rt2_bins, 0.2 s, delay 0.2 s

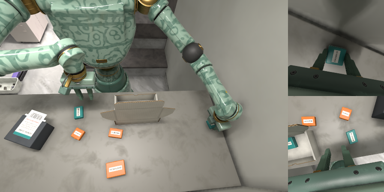R 414 -49 159, 17 -1 -98, -5 -100 0, 30. L 554 556 20, -1 25 -97, 99 11 1, 45. Base. Camera 720 113 685, -47 14 -87, 14 99 8

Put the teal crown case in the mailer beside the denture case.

0 128 128 128 128 128 128 185 120 119 148 128 127 96 155 128 128 128
